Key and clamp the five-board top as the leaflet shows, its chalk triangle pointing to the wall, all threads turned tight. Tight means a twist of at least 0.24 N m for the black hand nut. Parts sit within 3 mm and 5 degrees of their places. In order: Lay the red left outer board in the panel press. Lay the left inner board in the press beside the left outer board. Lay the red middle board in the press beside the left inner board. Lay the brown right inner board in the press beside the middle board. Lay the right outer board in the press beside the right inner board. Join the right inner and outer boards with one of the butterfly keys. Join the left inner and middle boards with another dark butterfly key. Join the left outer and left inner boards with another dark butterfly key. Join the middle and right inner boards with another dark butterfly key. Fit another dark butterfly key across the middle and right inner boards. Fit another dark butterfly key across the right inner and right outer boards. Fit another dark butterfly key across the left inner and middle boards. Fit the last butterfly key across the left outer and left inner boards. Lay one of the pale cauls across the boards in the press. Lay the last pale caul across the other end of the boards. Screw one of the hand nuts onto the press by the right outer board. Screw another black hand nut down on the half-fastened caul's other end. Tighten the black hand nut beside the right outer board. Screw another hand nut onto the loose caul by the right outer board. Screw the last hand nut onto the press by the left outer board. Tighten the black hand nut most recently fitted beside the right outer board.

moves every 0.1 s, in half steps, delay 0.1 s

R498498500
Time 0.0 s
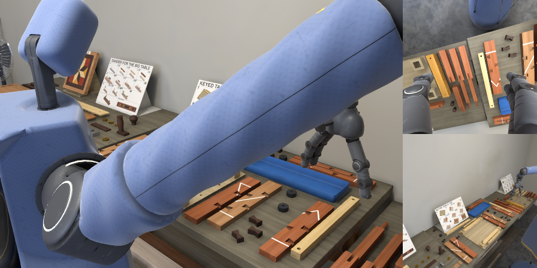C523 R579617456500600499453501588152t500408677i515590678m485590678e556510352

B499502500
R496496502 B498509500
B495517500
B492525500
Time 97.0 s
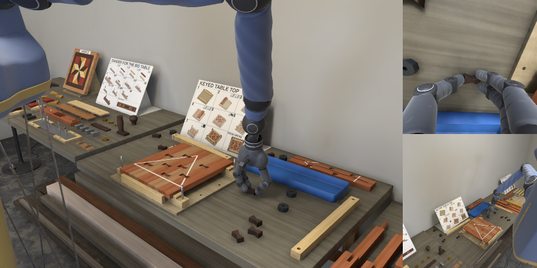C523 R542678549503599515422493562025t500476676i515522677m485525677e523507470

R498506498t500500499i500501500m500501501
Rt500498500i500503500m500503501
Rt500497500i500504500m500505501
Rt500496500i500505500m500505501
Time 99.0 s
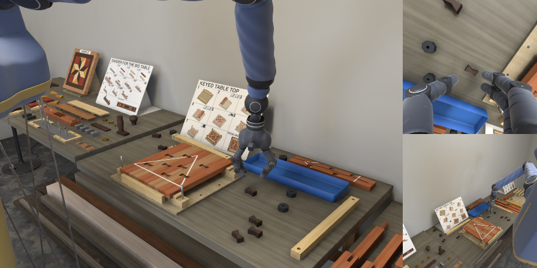C523 R542660549499600505403498525050t500463676i515535678m485536678e522501465

R498460502490466498500
R498474500494478500500
R496486500496488500500
hold
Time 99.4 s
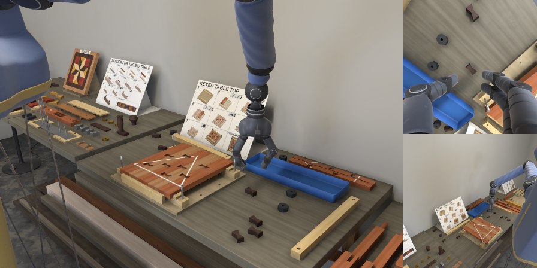C523 R542654549500600500400500506050t500463676i515535678m485536678e522501465

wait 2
Rt500499501i500501500
Rt500492503i500508502m500508502
Rt500474506i500526505m500526505
Rt500457503i500538503m500538503
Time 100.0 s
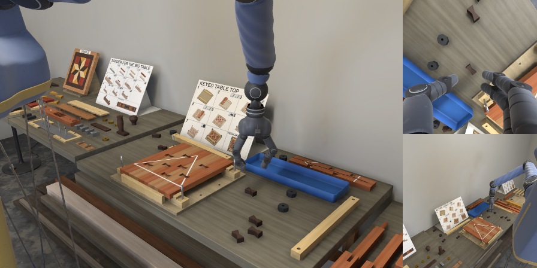C523 R542654549500600500400500506058t500459678i515540679m485539680e522501465

Rt500455497i500545497m500545497
Rt500470495i500532495m500532495
hold
Rt500494498
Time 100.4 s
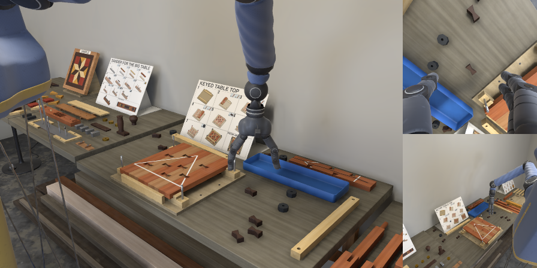C523 R542654549500600500400500506152t500411678i515587679m485587679e522501465

hold
Rt500503499i500496500m500496500
R498494500500496500500t500512500i500488500m500489500
R496494500500490500500t500512500i500488500m500489500
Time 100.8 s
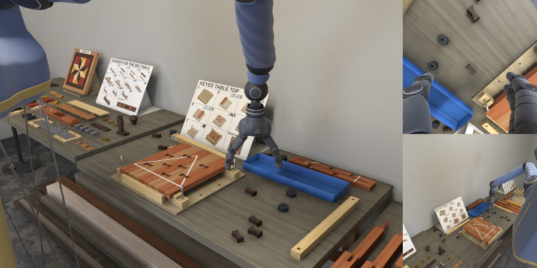C523 R542654549500600500400500506152t500411677i515587678m485587679e522501465

R496506500500476500500t500511499i500489499m500490499
R494524500500462498500t500507499i500489499m500490499
R494550502500446498500t500506500i500489500m500489500
R494568502500436500500t500506500i500488500m500488500
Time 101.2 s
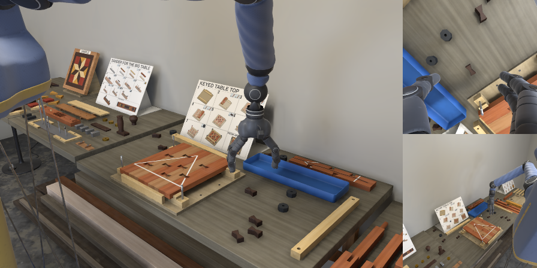C523 R541658549500600500402500482124t500425676i515571678m485572678e523504469

R494572502500438498500t500507500i500487500m500488500
R494562502500448498500t500507500i500488500m500488500
R494544502502462498500t500508500i500488500m500488500
R496526498502478498500t500508500i500488499m500488500
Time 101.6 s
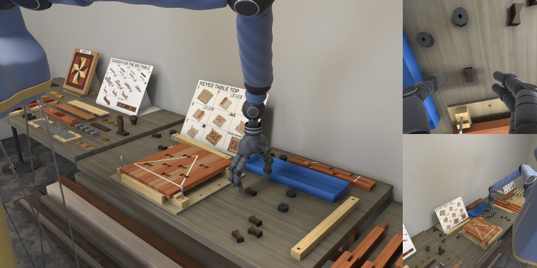C523 R541673550500600499419499442102t500433677i515556678m485558678e525510475

R496510498500490498500t500509500i500488494m500488497
R496500498t500509500i500488489m500488491
Rt500510500i500487484m500487485
Rt500510500i500488488m500488485
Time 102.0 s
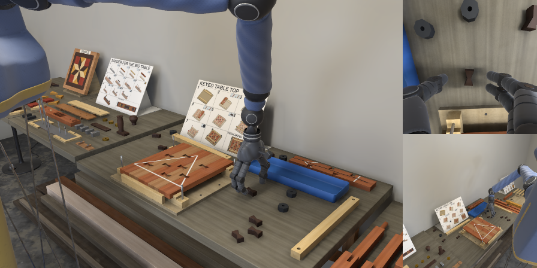C523 R540676550501600499423500436072t500445677i515538667m485540670e525511476

Rt500511494i500489493m500489491
Rt500512489i500490498m500490496
Rt500512484i500494499m500494499
Rt500513487i500494499m500494499
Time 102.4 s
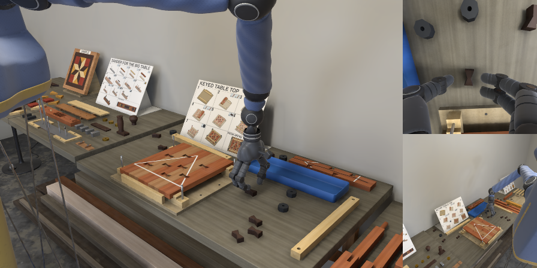C523 R540676550501600499423500436047t500458669i515527660m485528661e525511476

Rt500510493i500496500m500495500
Rt500507497m500495500
Rt500505499
Rt500505500i500499500
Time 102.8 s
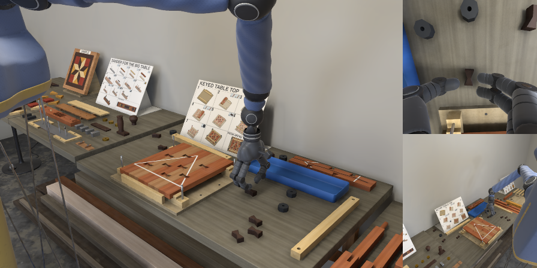C523 R540676550501600499423500436030t500470658i515522660m485523660e525511476

Rt500503500
Rt500506498i500496498m500496498
R498500500t500504500i500499500m500499500
R498512500t500505498i500496498m500496498
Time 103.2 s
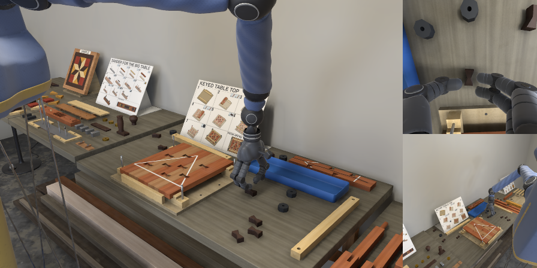C523 R540676550501600499423500436021t500477657i515520659m485520659e525511476

R498524498500498500500t500500501i500502501m500502501
R498526498
R496520500t500503501i500496501m500496501
R496508500t500505501i500496501m500496501
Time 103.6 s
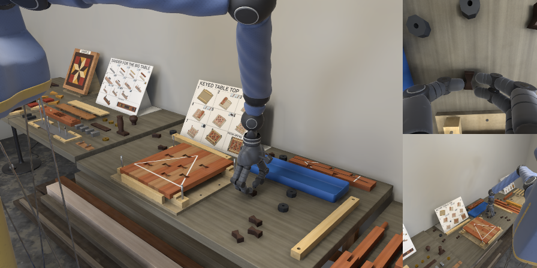C523 R540682550501600499423500436020t500478658i515520660m485520660e525515479

Ri500495500m500495500
Rt500504500i500495500m500495500
Rt500504500
Rt500500499i500499499m500499499
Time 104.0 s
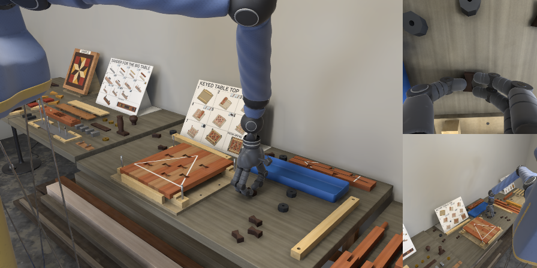C523 R540682550501600499423500436011t500482659i515516661m485515661e525515479

Rt500507495i500494496m500494496
Rt500513491i500488493m500489493
Rt500515490i500488493m500488493
Rt500513493i500489495m500490495
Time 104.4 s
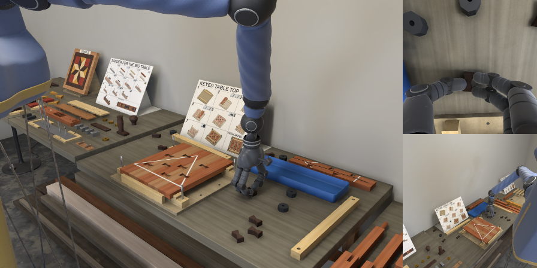C523 R540682550501600499423500436011t500482659i515515660m485515660e525515479

Rt500511494i500490496m500491496
Ri500491496
Rt500510494m500492496
R498494500t500509494i500492496m500493496
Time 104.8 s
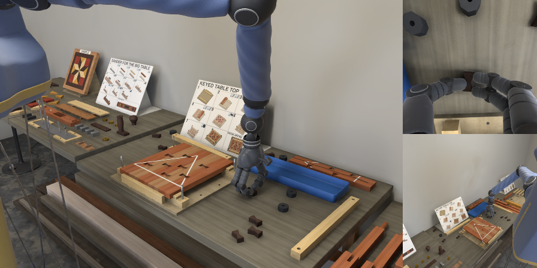C523 R540682550501600499423500436010t500482659i515515660m485514660e525515479

R494482502t500509495m500493497
R488468506
R472452514502498500500i500493497m500494497
R456440527t500508495
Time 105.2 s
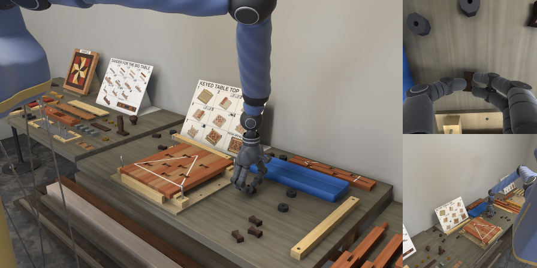C523 R539678552501600499424500436010t500482659i515515660m485514660e525512477

R441434541500496500500
R427438549500494500500t500510494i500492496m500493496
R419450555500494500500m500492496
R415462559500494500500t500511493i500491495
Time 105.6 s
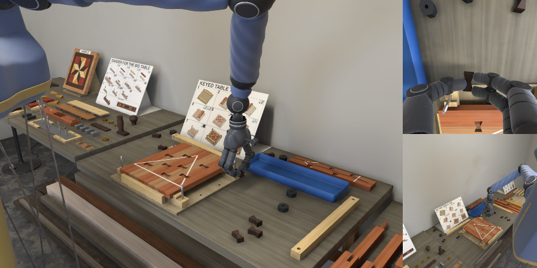C523 R525664561502600501426502433010t500482659i515515661m485514660e525510476

R409480561500492500500
R413498557500494500500
R421510553500494500500t500509495i500493497m500494497
R437514541t500508495i500494497m500495497e505532550
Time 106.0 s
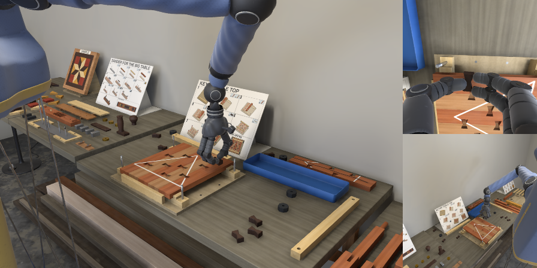C523 R505662575503600501430503429010t500482659i515515660m485514660e526517487

R456514527500498500500e502524536
R474510514502498500500e500514520
hold
hold
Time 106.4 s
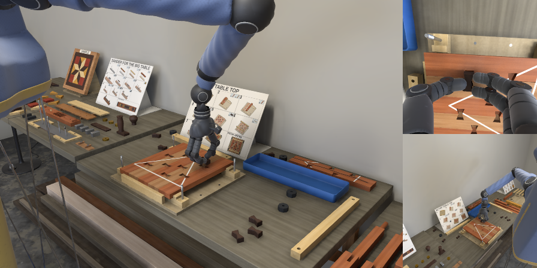C523 R498665580503600502431503428010t500482659i515515661m485514660e527521492

R498496498
hold
R498500500
R498508498498498500500
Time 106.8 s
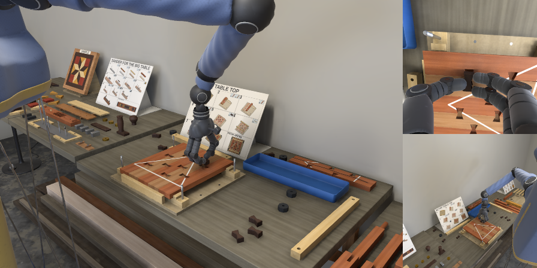C523 R498665580502600502431503428010t500482659i515515661m485514660e527521492

R498514498498496500500
R498514498
R498512498
R498510498
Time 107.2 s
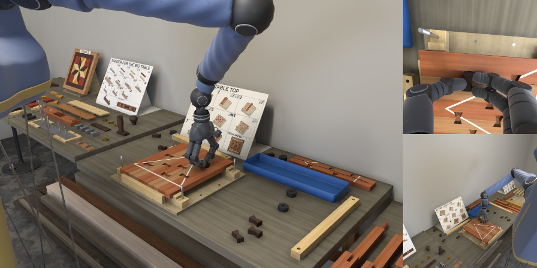C523 R498669579502600501432502426010t500482659i515515661m485515660e527523494

R498508500
hold
hold
hold
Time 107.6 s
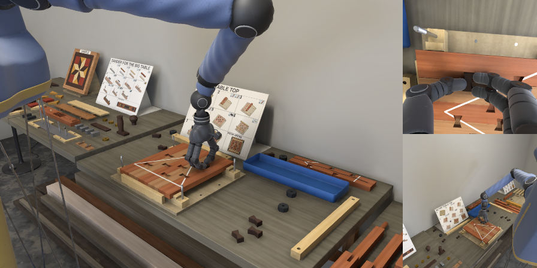C523 R498670580502600501432502427011t500482659i515515661m485515660e527523494

Rt500504498i500497499m500497499
Rt500499500i500501500m500501500
Rt500498500i500502500m500502500
Rt500496500i500504500m500504500
Rt500494500i500506500m500507500
Rt500496500
